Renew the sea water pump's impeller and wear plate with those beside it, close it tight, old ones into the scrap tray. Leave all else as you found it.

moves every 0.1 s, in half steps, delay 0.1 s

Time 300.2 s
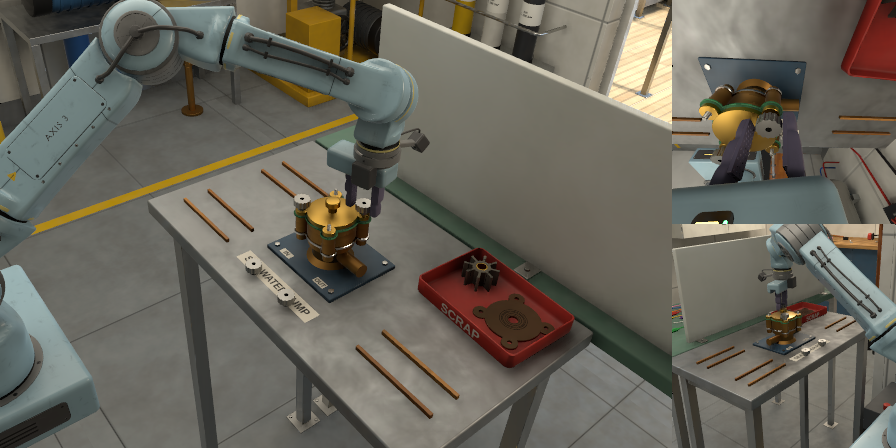C538 R518656460500600499596500471034e438591460

R503500515502384501500
R501498516500384500500
R494498517500386500500
R490500515500382500500
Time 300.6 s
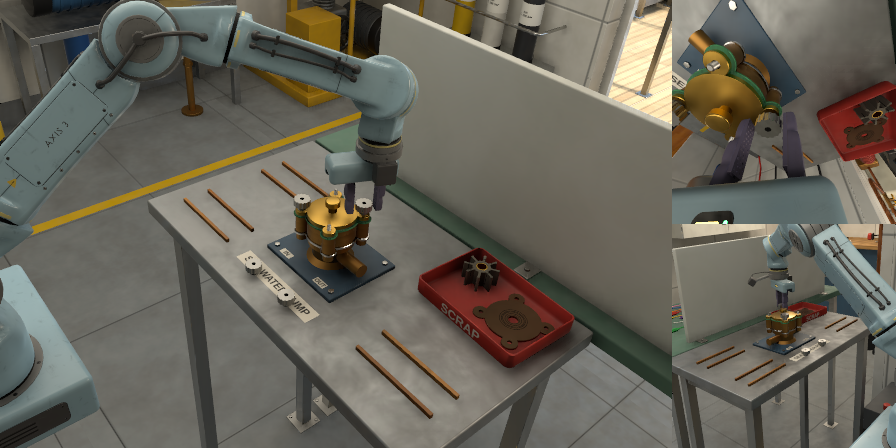C538 R518656463500600500589500546034e439587453

R489500512500382500500
R488500510500382500500
R484500505500384500500
R484500501500386500500
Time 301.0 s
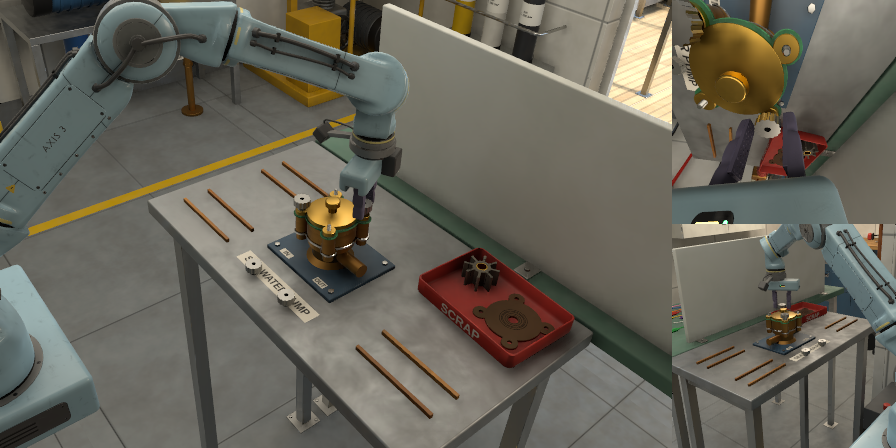C538 R515656466500600500519500598034e439584447

R483500498500384500500
R487500495500386500500
R486500493500390500500
R489500490500390500500
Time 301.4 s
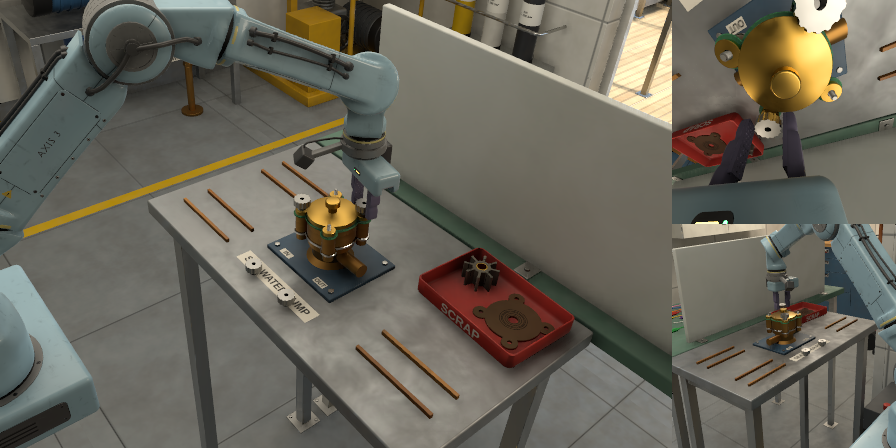C538 R512656465500600500437500578034e439580440

R491498487500388500500
R494500486500392500500
R497500485501396498500
R498500486501392498500
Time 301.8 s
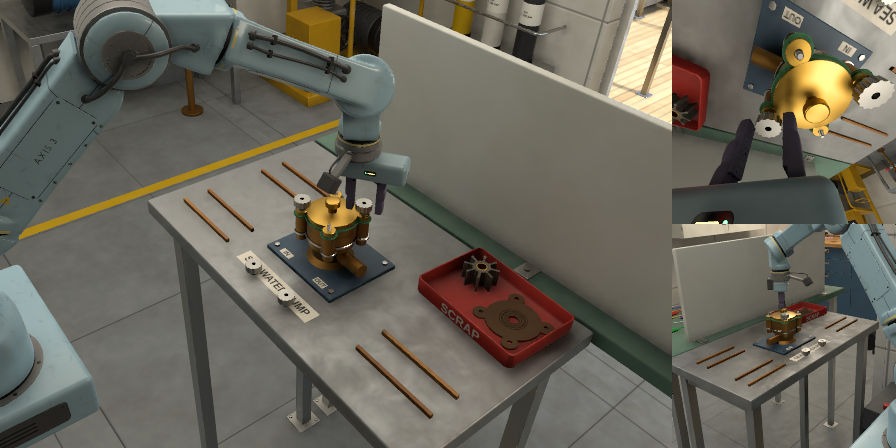C538 R511656462500600500400500505034e440579432

R503500486500396500500
R506500488500396500496
R512500490500396500500
R512500495500410500485
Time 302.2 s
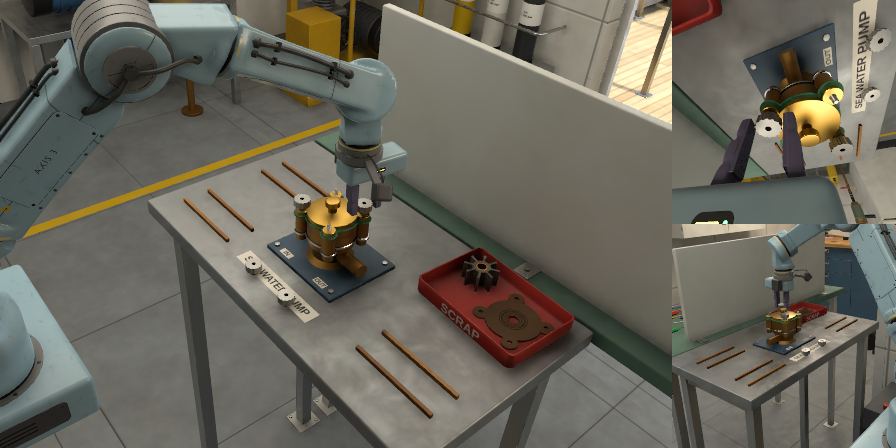C538 R512656459500600500427500432030e442579426

R507500499500450500500
hold
hold
hold
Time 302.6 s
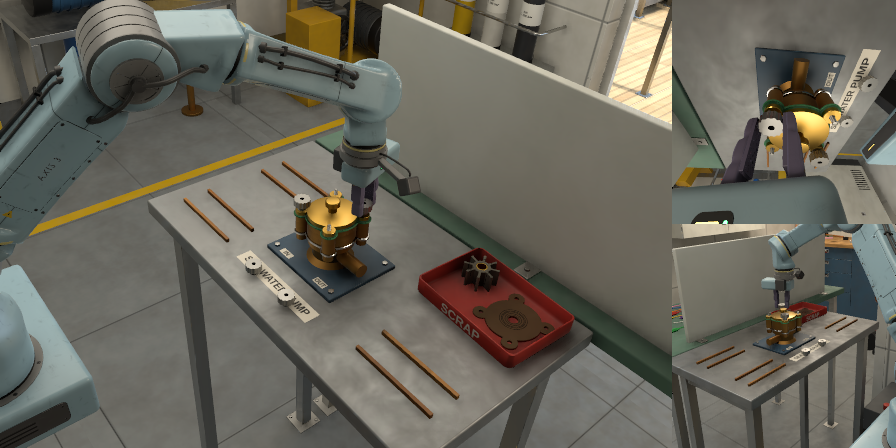C538 R513656459500600500444500417025e443580424

R500500500500500500490
hold
hold
R496502503500546500500
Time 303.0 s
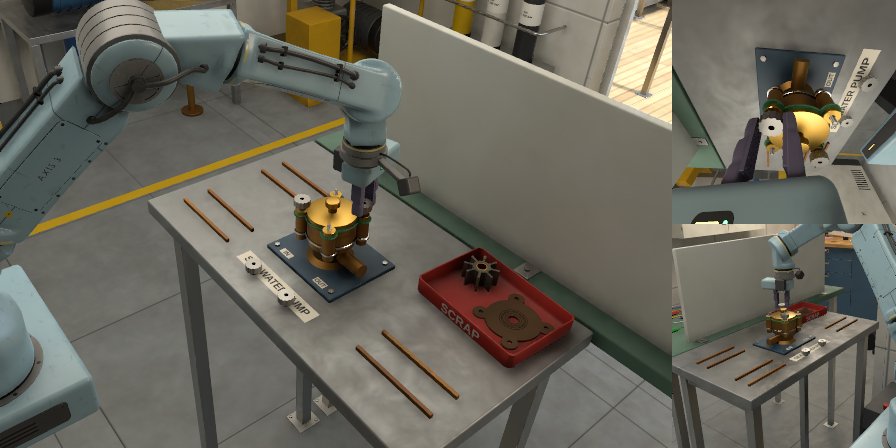C538 R513656459500600500444500417025e443580424

R494502508500590500500
R495502511500604500500
R496502512500606500500
R499502511500606500500e488500537
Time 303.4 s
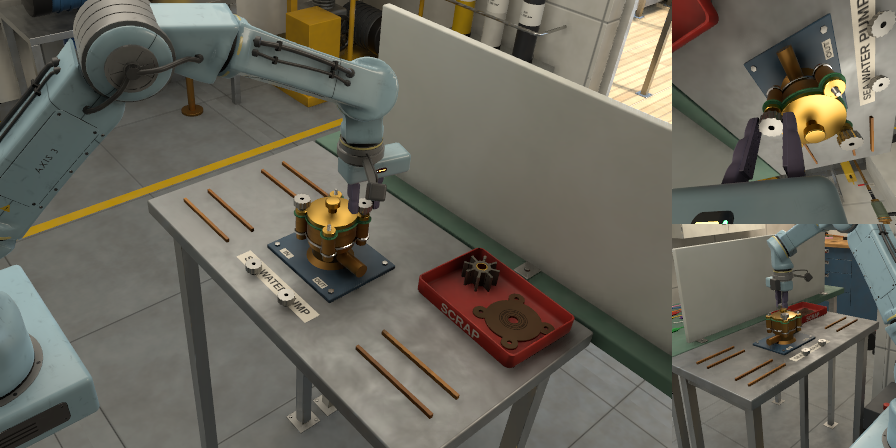C538 R512656461500600500403500477025e441579430

R501502512500608500500e490502537
R504502511500608500500e493504535
R506502510500608500500
R507502508500612500500
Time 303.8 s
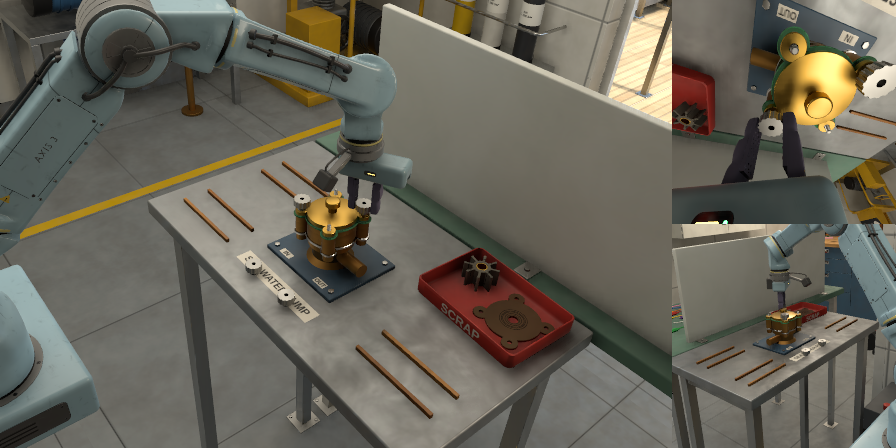C538 R512656463500600499417501556025e439580438

R510502507500610500500
R511502505500612500500
R512502504500612500500
R511502501500610500500
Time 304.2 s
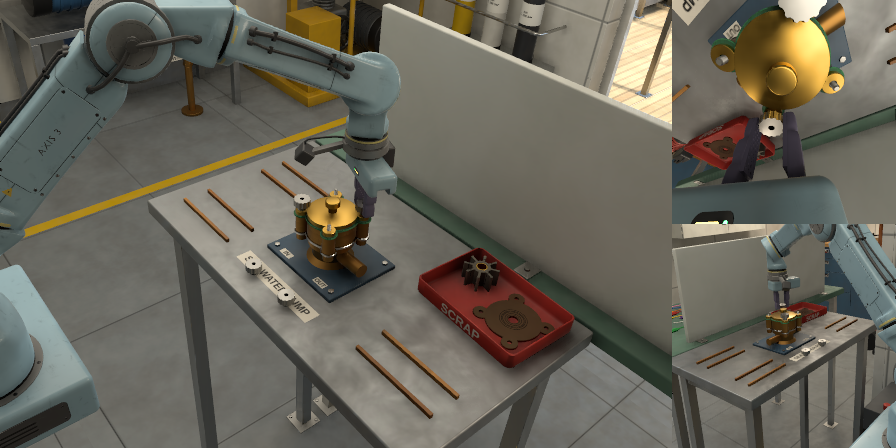C538 R514656465500600499487501599025e439582445

R513502497500616500500
R511502496500616500500
R510502494500616500500
R507502490500616500500
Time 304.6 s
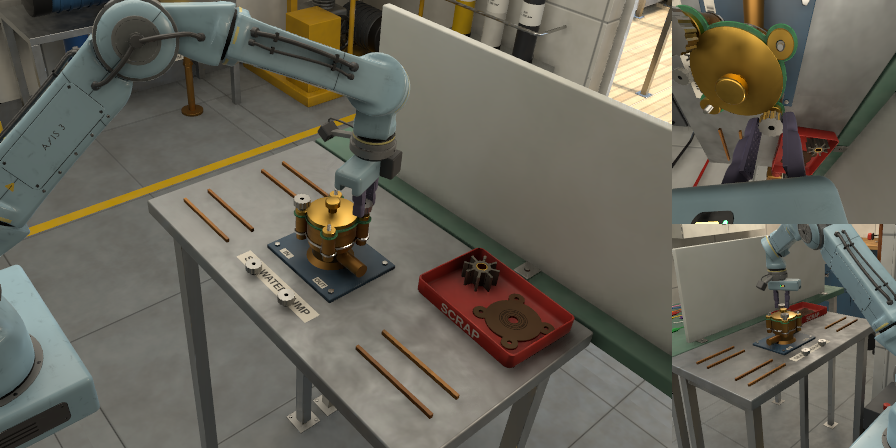C538 R517656464500600500568500573025e439586451

R505502489500616500500
R504502488500616500500
R499502488500620500500
R497502487500618500500
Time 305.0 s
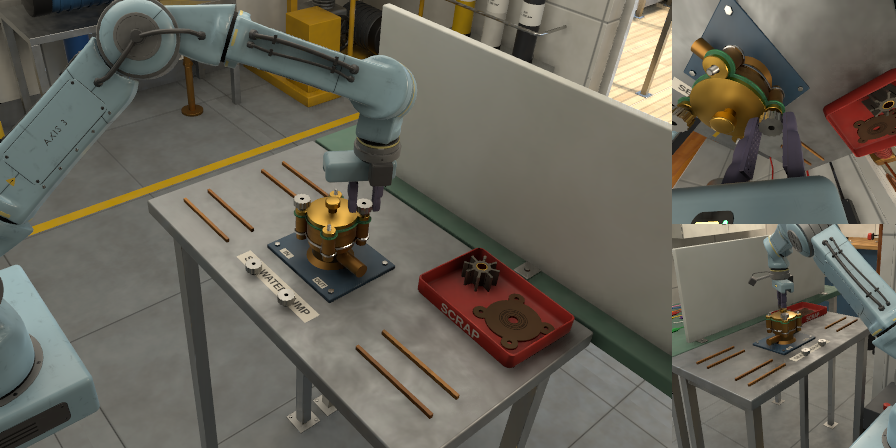C538 R518656461500600500598500481025e438589457

R495504488500616500500
R493504492498614499500e489524544
R490504493498616499500e488526546
R489504495500606500500e491524540
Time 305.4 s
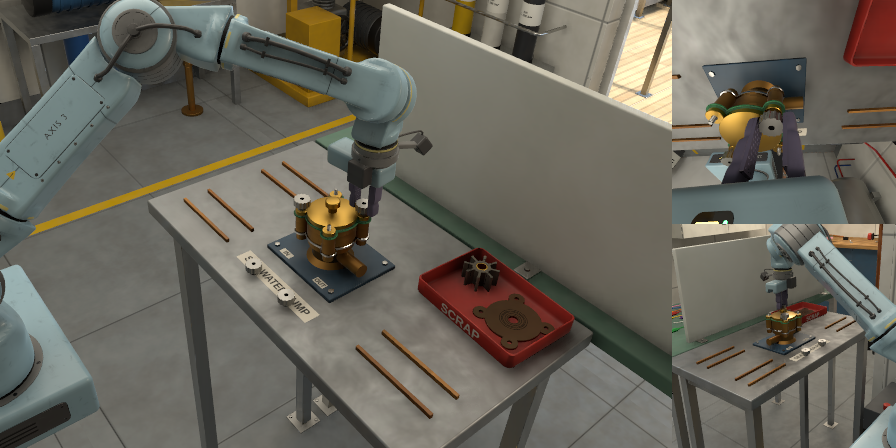C538 R516656459500600500557500418025e436593466

R495502497500564500500
R498502499500518500510
R500502500500502500509
hold
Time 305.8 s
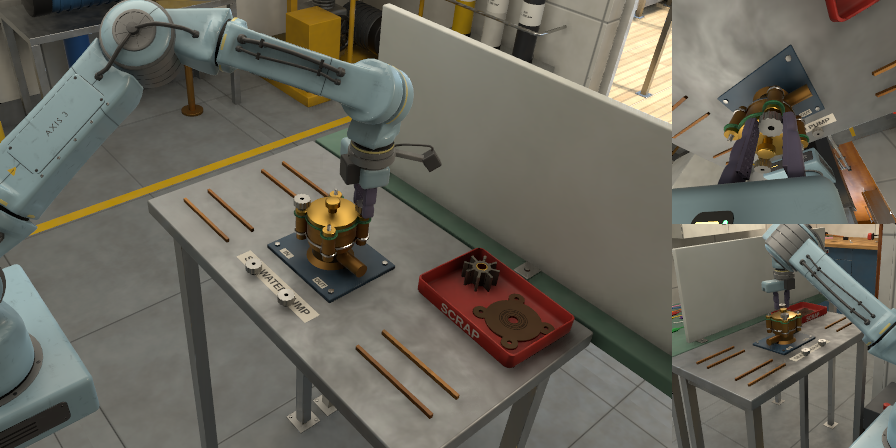C538 R516656458500600500532500405035e435595469

R499502502
R501502503500488500500
R508502502500444500500
R514500503500402500500
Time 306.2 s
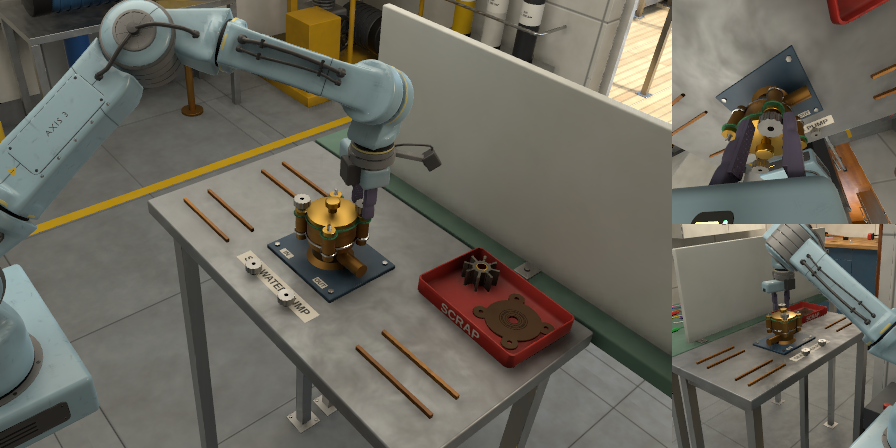C538 R516657459500600500549500413034e436594467

R514498507500386500500
R510498512500384500500
R506500514500386500500
R503500515500384500500
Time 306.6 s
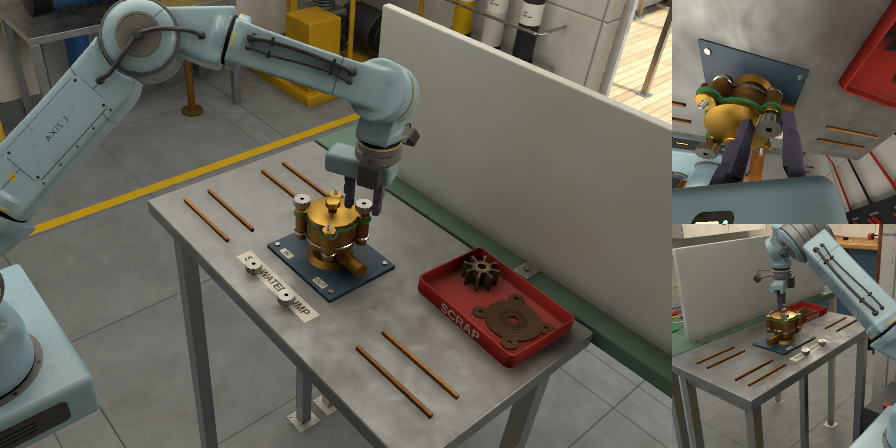C538 R519657461500600500598500482034e438590459

R499498515500384500500
R495500515500384500500
R491500513500384500500
R489500512500384500500
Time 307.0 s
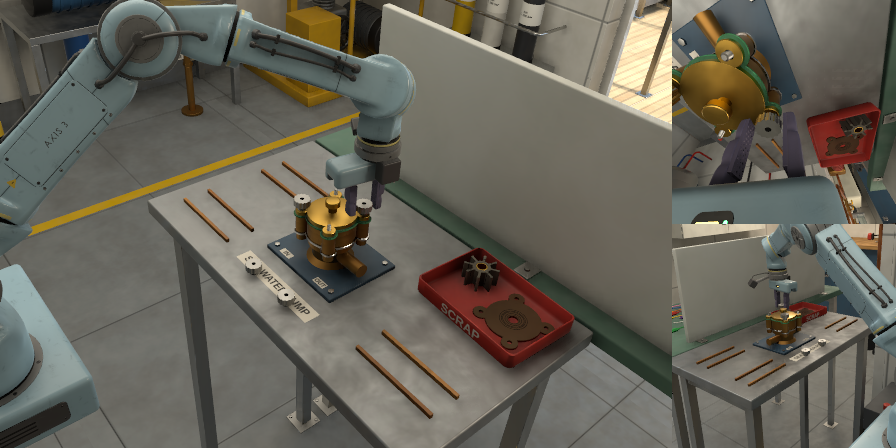C538 R518657464500600500576500565034e439586452

R487500509500384500500
R486500506500384500500
R483498503500384500500
R483500498500384500500
